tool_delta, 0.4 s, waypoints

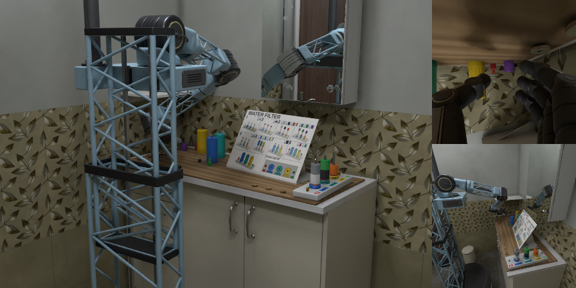R -227 543 2633, 30 51 81, -90 -12 41, 45, tips 0 -36 175, 30 34 178, 0 33 178, -30 33 178. Base. Camera 1493, 0 20 98, 100 0 0

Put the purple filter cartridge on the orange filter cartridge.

R449526615501501504499t500500500i500500500m500500500r500500500 B500500500
